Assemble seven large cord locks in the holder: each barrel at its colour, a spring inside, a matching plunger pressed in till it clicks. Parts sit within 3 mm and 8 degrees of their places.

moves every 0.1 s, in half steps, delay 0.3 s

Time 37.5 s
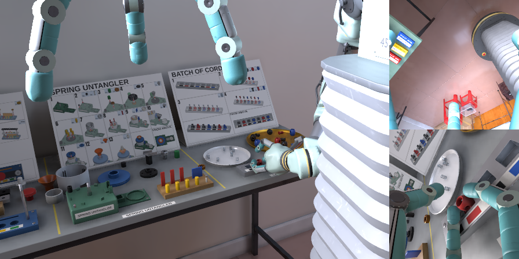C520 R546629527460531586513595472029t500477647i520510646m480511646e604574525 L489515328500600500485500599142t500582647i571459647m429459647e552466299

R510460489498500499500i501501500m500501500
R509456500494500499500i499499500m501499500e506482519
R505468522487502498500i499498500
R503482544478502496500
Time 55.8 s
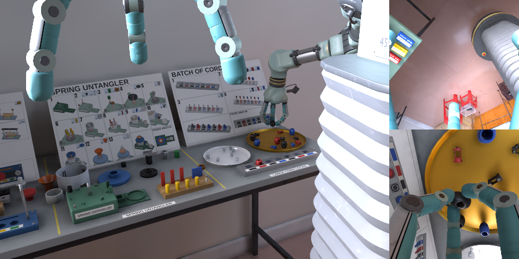C520 R569623596494599516489515402015t500492646i517509647m483509647e624542543 L489515329500600500485500599142t500582647i571459647m429459647e552466299

R505500400552476512500e572584373
R506500402553478510500e560584360
R506500402554480509500m507499498e547582349
R506500402555482507500
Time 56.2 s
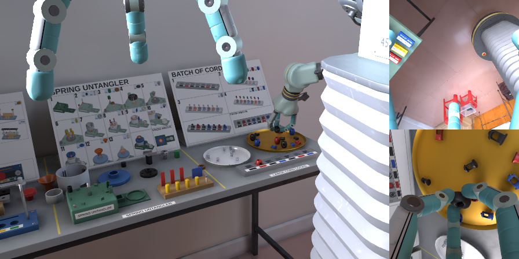C520 R570622577480587545502546411015t500492646i517510647m483509647e643551527 L489515329500600500485500599142t500582647i571459647m429459647e552466299

R506500402555482505500
R507502405556484503500
R507502408555486502500
R506504416550488502500
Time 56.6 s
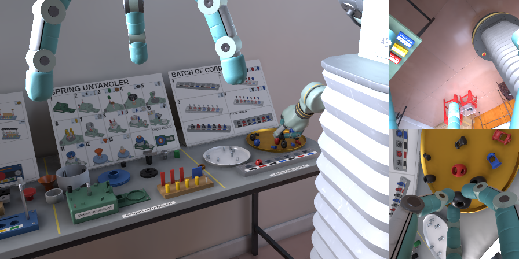C520 R571622563471570565508569428015t500492646i517510647m483509647e653565502 L489515329500600500485500599142t500582647i571459647m429459647e552466299

R506504429544490502500
R505506445534492499500
R503504462525496499500e490510444
R503504477
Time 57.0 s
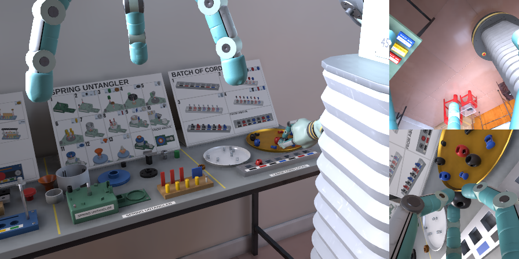C520 R572622545463543582511590458015t500492646i517510647m483509647e655573474 L489515328500600500485500599142t500582647i571459647m429459647e552466299

R502502492509498500500
hold
hold
hold
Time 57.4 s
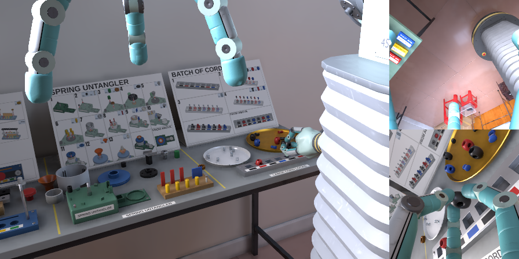C520 R572622538461531586513595471015t500492646i517510647m483509647e653575461 L489515328500600500485500599142t500582647i571459647m429459647e552466299

hold
hold
hold
R503500504
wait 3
R504500502497490501500
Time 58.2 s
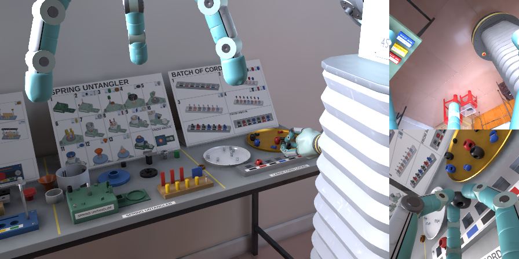C520 R572622538460530587513595473015t500492646i517510647m483509647e653575461 L489515328500600500485500599142t500582647i571459647m429459647e552466299

R505500503497480501500
R505508503500472500500
R505518503500472500500
R504524502500480500500t500500499
R504524502
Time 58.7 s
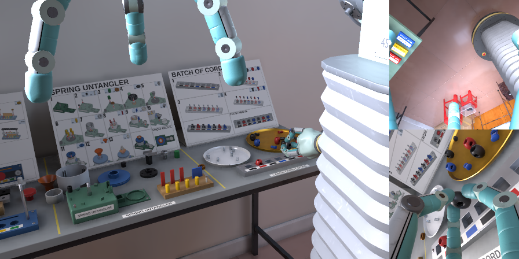C520 R572623539456531584514595473015t500492646i517510647m483509647e656573463 L488515328500600500485500599142t500582647i571459647m429459647e552466299

R500522500
R500518500t500501500i493498497
R500514500
R502510501
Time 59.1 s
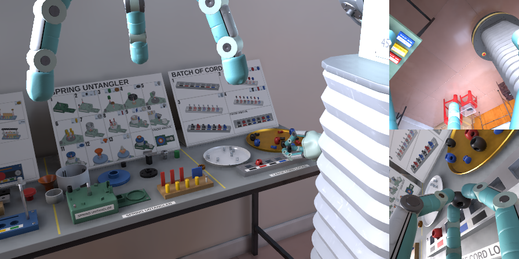C520 R573626539445531578518595475015t500492646i517510647m483509647e659570469 L489515328500600500485500599142t500582647i571459647m429459647e552466299

hold
hold
hold
Ri495499498m506499498
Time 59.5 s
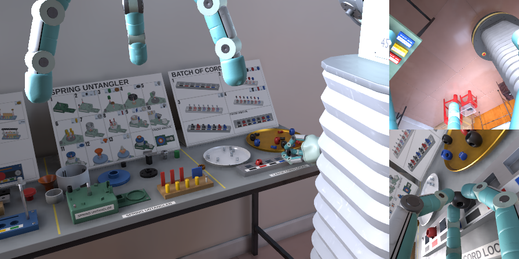C520 R572629539445531578518595475015t500492646i517509647m483509647e657571469 L489515328500600500485500599142t500582647i571459647m429459647e552466299

Rt500501500i498500499m502500499
Rt500499500i501500500m499500500
Rt500497500i502501500m498501500
Rt500496500i503502500m497502500
Rt500495500i504503500m496503500
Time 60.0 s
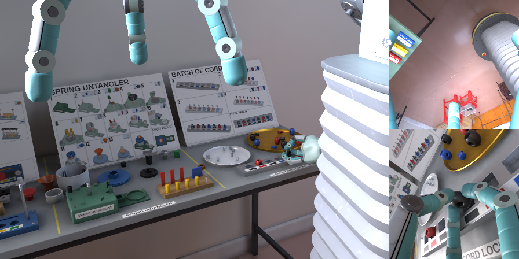C520 R572629539445531578518595475016t500492646i518509647m483509647e657571469 L489515328500600500485500599142t500582647i571459647m429459647e552466299

Rt500488500i507506500m493505500
Ri507506500m493506500
Ri506506500
Rt500497500i505506500
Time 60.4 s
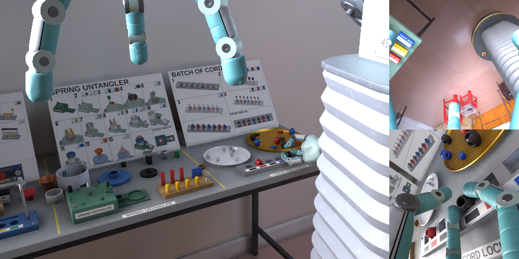C520 R572629539445531578518595475023t500487646i521510647m480510647e657571469 L489515328500600500485500599142t500582647i571459647m429459647e552466299

R504502500i504506500m497505500
R507490495i504506501m497505500
R512476488i503507501m498505500
R511464487496500500500m499504500
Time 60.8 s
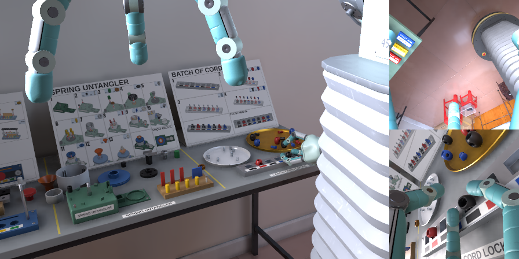C520 R572629539445531578518595475035t500478646i525512646m476512646e657571469 L489515328500600500485500599142t500582647i571459647m429459647e552466299

R506458496492502503500i498499500m503498500
R498468508482506505500i494495500m506495500
R490480520474508507500i493494500
R482490531462512508500e503484580
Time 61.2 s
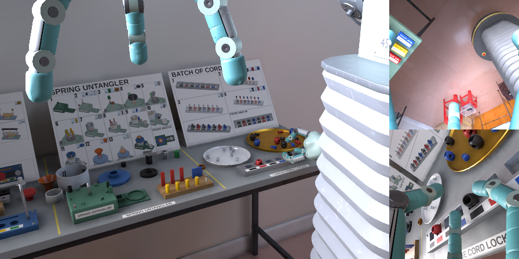C520 R573625537445532577518595473043t500477646i528519646m473517646e660569467 L489515328500600500485500599142t500582647i571459647m429459647e552466299

R478494540453516510500i497497500e499482606
R474496543444522510500
R472498544437526509500
R470498548437530507500
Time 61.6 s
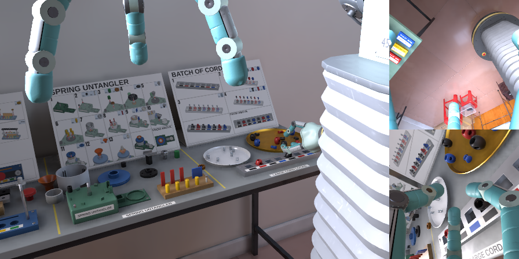C520 R572622539448540575513591460033t500477646i521513646m479513646e662567473 L489515328500600500485500599142t500582647i571459647m429459647e552466299

R469496549435534506500
R466496550434540503500
R466496550435544501500
R466496550438546499500
